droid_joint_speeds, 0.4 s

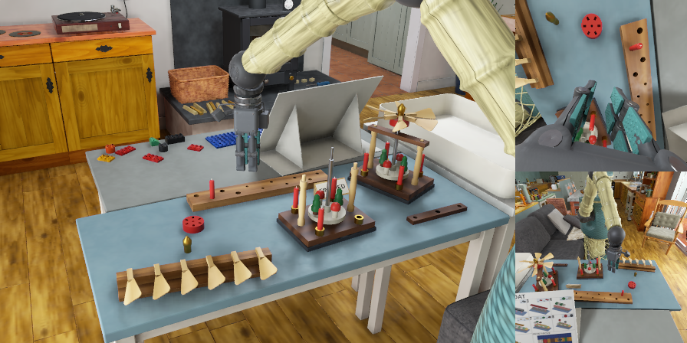R joints 141 -2 -11 87 10 -56 -42, 830 -303 170, -1 0 -100, 49 -87 0, 28. Torso joints 477. Base. Camera 126 570 705, 55 -71 -45, -79 -62 1

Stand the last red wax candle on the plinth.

[-0.46, 0.11, 0.16, -0.73, -0.18, -0.24, -0.32, 0.75, 0.000, 0.000, 0.000, 0.000]
